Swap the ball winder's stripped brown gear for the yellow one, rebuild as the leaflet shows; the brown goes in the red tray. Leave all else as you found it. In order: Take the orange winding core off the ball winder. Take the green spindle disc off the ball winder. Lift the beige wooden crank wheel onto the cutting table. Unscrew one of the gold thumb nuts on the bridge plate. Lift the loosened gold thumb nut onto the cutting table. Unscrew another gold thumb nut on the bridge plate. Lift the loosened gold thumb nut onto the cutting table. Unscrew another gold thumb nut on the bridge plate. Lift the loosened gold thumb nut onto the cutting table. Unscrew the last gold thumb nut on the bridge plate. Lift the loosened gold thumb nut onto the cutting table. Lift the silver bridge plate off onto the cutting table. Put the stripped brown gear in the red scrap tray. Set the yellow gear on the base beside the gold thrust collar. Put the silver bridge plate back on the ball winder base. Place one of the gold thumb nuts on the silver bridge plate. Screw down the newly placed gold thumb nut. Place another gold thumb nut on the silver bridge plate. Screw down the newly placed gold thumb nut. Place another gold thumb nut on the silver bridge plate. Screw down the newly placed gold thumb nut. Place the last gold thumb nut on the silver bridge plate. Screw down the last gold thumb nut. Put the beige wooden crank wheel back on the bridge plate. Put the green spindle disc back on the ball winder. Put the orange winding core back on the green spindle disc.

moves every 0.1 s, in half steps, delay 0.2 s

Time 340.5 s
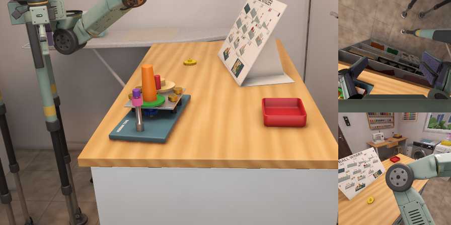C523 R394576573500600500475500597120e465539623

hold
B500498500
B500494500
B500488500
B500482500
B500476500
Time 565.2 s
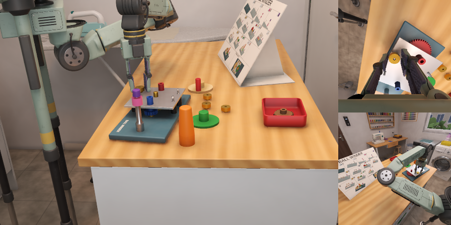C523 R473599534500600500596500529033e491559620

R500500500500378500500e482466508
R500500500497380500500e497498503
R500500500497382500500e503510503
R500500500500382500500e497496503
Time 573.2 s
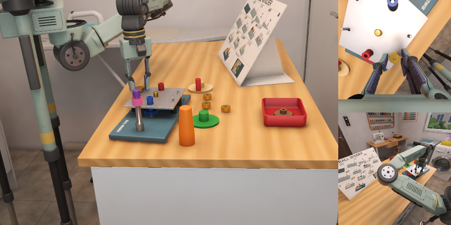C523 R472599534500600500409500459033e486549622

R500500500500382500500e500500500
R500500500500384500500e500502500
R500500500500386500500e497496500
R500500500500384500500e496492502
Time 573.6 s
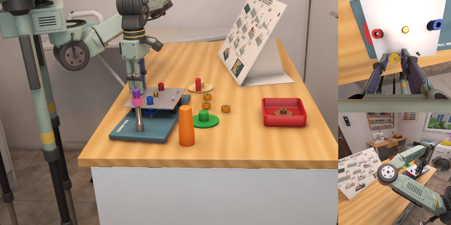C523 R472599534500600500470500405033e486549622

R500500500500386500500e500498500
R500500500500410500486e500500500
R500500500500456500500
hold
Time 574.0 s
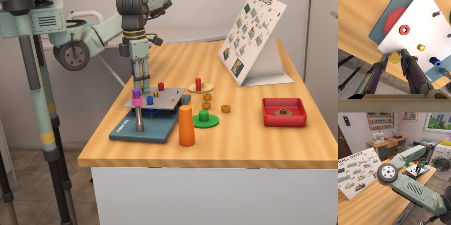C523 R472599534500600500551500414033e486549622

hold
hold
hold
R500500500500502500492
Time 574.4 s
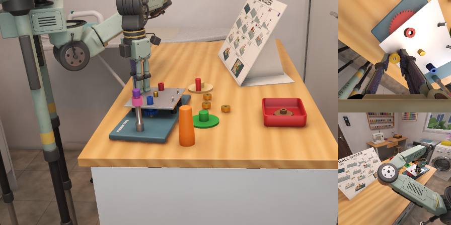C523 R472599534500600500560500420026e486548623

hold
R500500500500524500500
R500500500500566500500
R500500500500596500500e529556485
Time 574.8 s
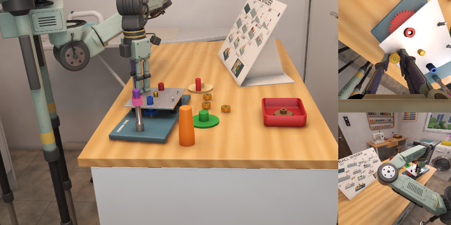C523 R472599534500600500558500419026e486548623

R499500502500610500500e523546485
R499500502500610500500e511524494
R499500502500610500500e500502500
R499500502500610500500e500502500
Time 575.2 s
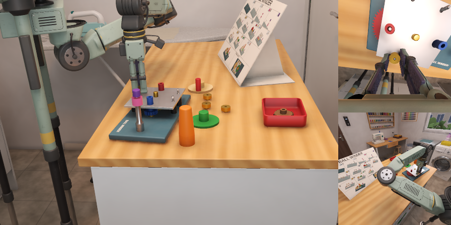C523 R473599534500600500492500400026e490557620

R499500502500610500500e499498502
R499500502500608500500e499498502
R499500502500608500500e501504498
R499500502500608500500e499498502
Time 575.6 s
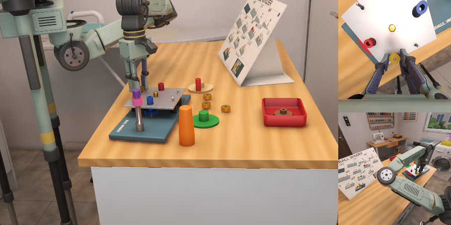C523 R472599534500600500422500438026e490558620

R499500502500608500500e501504498
R499500502501608498500e500498500
R499500502501608498500e498496499
R499500502500610500500e500500497
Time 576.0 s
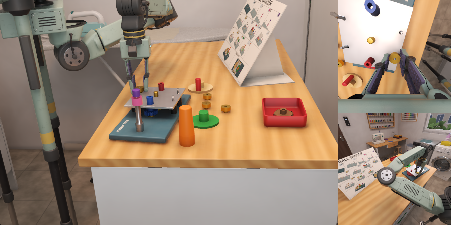C523 R472599534500600500401500513026e491558620

R500500503500610500500e497496500
R500500503500608500500e500502500
R500500500500608500500e500500500
R500500500501586498500
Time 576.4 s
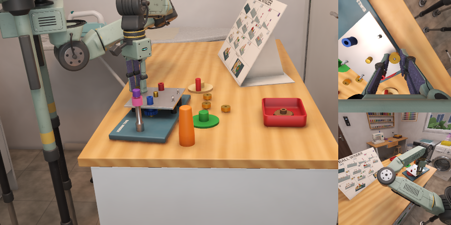C523 R472599534500600500441500581026e490558620

R500500500501544498500
hold
hold
R502500501500518500500e496492502
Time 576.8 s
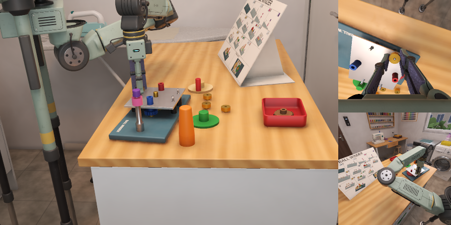C523 R472599534500600500487500599026e491559619

R502500501500538500500e491480508
R502500501502544501500
R500500500502546501500
R500500500500546500500e503506497
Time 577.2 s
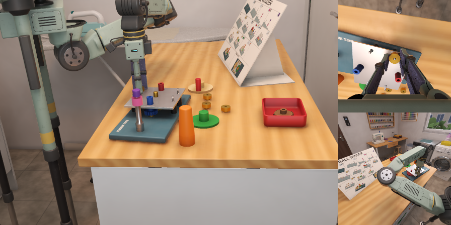C523 R472599534500600500504500600026e490557620

R500500500500548500500e493486505
R500500500500548500500
R502500501500544500500e503508500
R500500500500534500500e501502498
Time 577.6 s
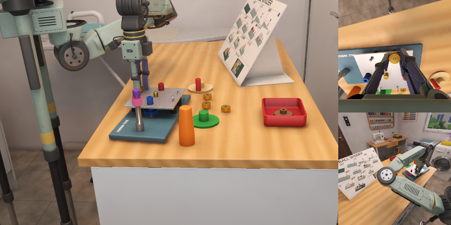C523 R472599534500600500538500593026e490558620

R500500500500494500500e500500500
hold
hold
hold
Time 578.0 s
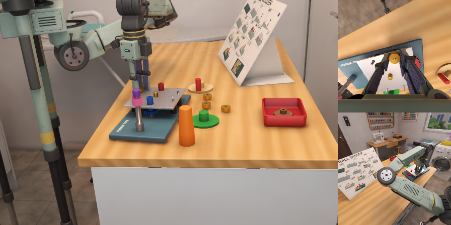C523 R472599534500600500547500588026e491558620

hold
R500500500500498500512
hold
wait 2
R500496500
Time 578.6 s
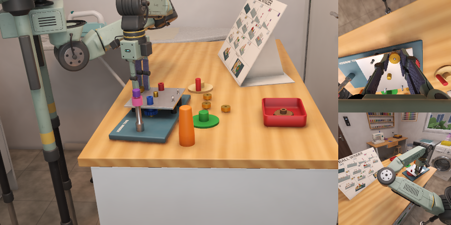C523 R472599534500600500546500589030e491558620

R500482500
R504464498500494500500
R527450497500464500500
R553446493500430500500
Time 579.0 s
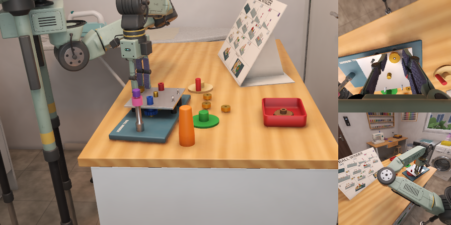C523 R472597534500600500546500589038e490558620

R580468490500408500500
R597498488500398500500
R605514488500396500500
R608516488500396500500e508504481
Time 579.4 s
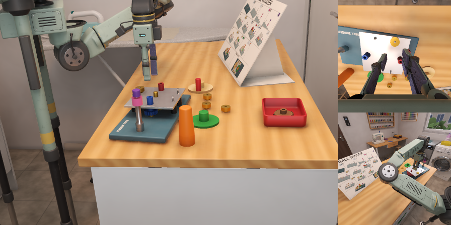C523 R483588532500600500503500600038e487549620

R610518486500394497500e514510475
R607524486500394497500
R597534488500394497500e509504471
R583550489500396497500e519530474
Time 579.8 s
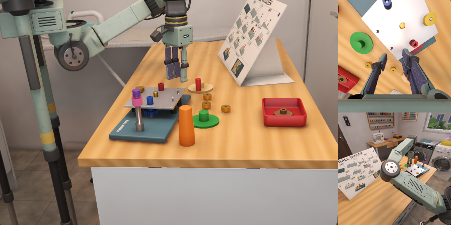C523 R505591529499600500432499574038e487547616

R548570494500408497500e518536492
R517580499500424497500
R500564500500456497500
R498542499
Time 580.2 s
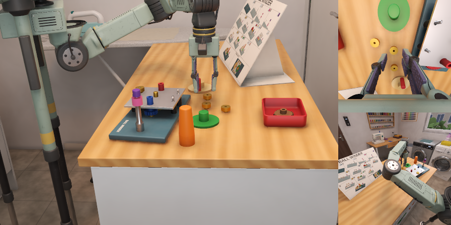C523 R522601527499600500400499507038e491551611

R498524499
R500514500
R500506500
R500502500
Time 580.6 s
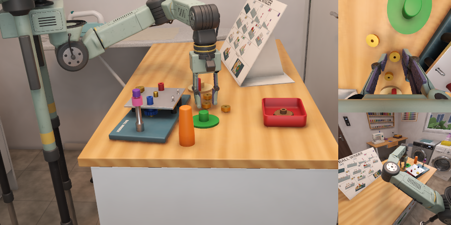C523 R522611527500600500401500488038e491554612

hold
hold
R500502500
R498504499500500500481
hold
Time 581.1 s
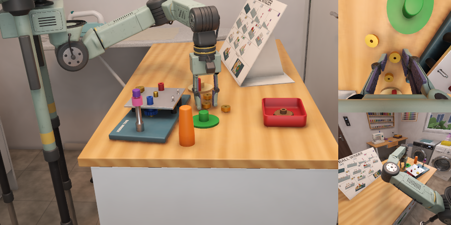C523 R522612527500600500401500488038e492555612

hold
hold
hold
hold
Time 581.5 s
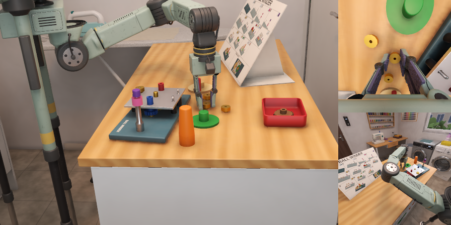C523 R522612527500600500401500488026e492555612

R500500500500500500492
hold
R500496500500496500500
R500480500500476500500
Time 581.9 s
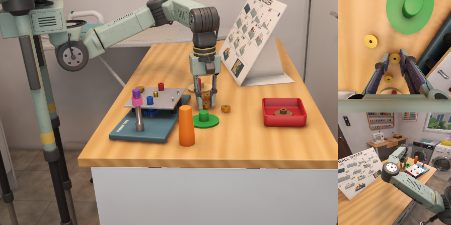C523 R522612527500600500401500488026e492555612

R500460500500452500500
R497432500500432500500e494482495
R490414499500422500500e490474494
R460428495500420500500e490476497
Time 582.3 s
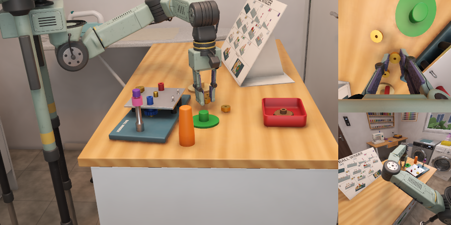C523 R522606527500600500407500464026e491552612

R424446487500416500500e490478502
R402466485502416501500e495490506
R395476484500416503500e497494500
R395484484500416503500e497492497
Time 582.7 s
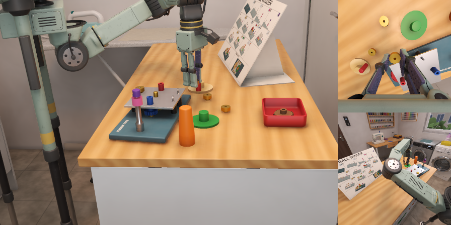C523 R511592525501600500444500417026e489547611

R395484484500416503500e499494492
R392482484502416501500e499490483
R392486484502416501500e501494477
R404504483499414502500e507504477
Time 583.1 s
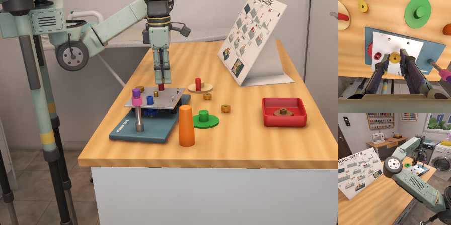C523 R489588522500600500503500400026e488545611

R422522486499420502500e502496483
R451530492500440503500e505506488
R479528497500466503500e513524490
R496522499e514526496
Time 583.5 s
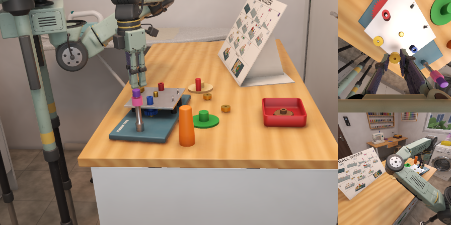C523 R470590519501600500558500418026e488544607

R500512500500496500500e507512498
hold
R500502500
hold
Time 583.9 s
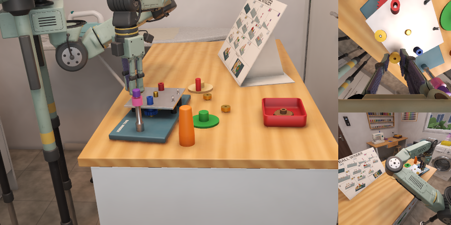C523 R469594519500600500566500425026e490548606

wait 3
R500502500
R497504500
R497506500
R500508500
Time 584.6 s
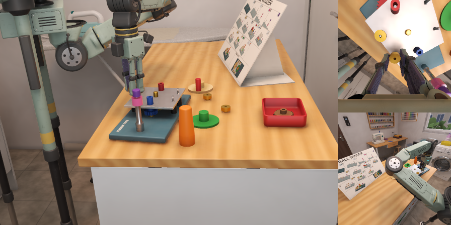C523 R469594519500600500566500425026e490548606

R502510501
R500510500
R500508500
R501508498
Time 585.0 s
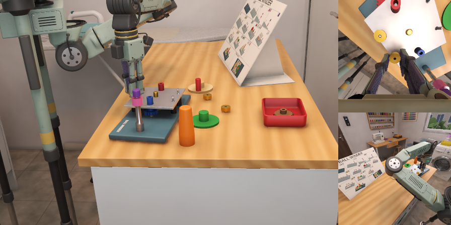C523 R469596519500600500566500425026e490548606

R500508500
R500506500
hold
hold
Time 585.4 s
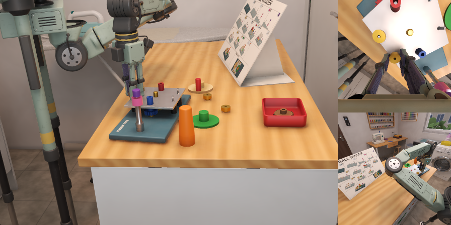C523 R468598519500600500566500425026e490549606

R501500498500550500500
R501500498500598500500e522550487
R501500498500616500500
R501500498500620500500e511526494
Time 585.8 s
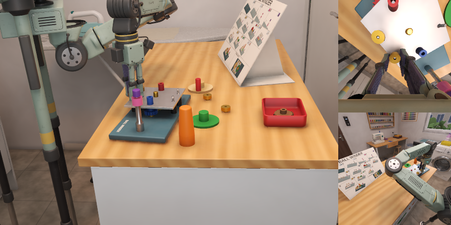C523 R468598519500600500555500416026e491551605

R501500498500620500500e502502501
R501500498500622500500e502502501
R501500498500622500500e500500500
R501500498500622500500e500498500
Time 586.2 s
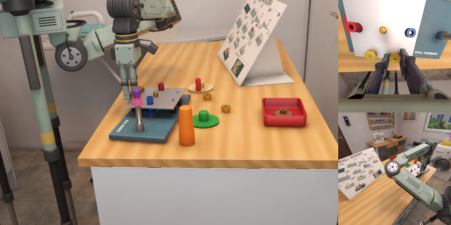C523 R469598519500600500472500404026e494557603

R501500498500622500500e499496502
R501500498500620500500e499496502
R500500497500622500500e503506500
R498500499500618500500e500500500
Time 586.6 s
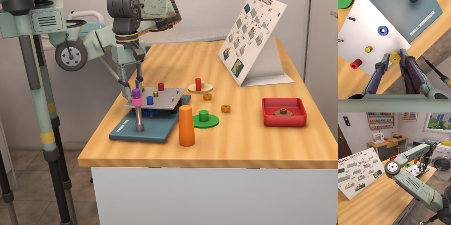C523 R469598519500600500408500461026e494557603

R498500499500618500500e501504498
R498500499500622500500e500500500
R500500500500620500500e497492503
R500500500500618500500e500500500
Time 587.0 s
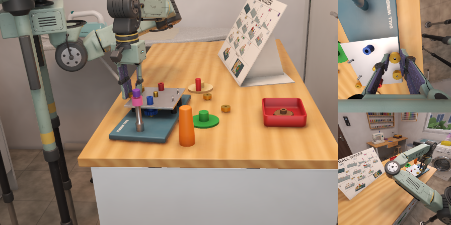C523 R469598519500600500412500547026e494558603

R500500500500620500500e500500500
R500500500500620500500e501504498
R500500500500620500500e500502500
R500500500500622500500e499498502
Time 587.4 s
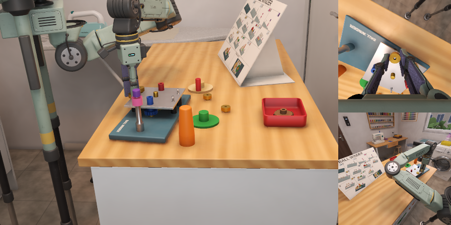C523 R469598519500600500482500598026e494558603

R500500500500618500500e501504498
R500500500500620500500e500500500
R502500501500620500500e504510498
R502500501500612500510e507518495
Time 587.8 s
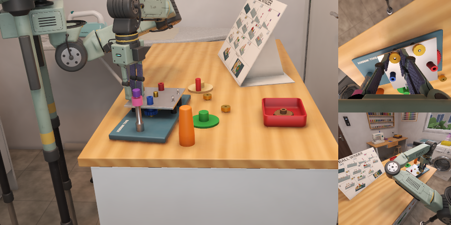C523 R469598519500600500565500576026e494558603

R502500501500570500507e503508497
R502500501500524500500
hold
R498502499500492500500
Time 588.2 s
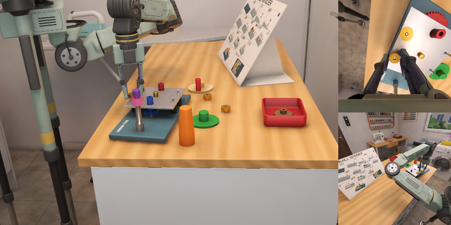C523 R469598519500600500599500513031e495560603

R500502500500450500500
R500500500500406500500
R500498500500382500500
R500498500500382500500
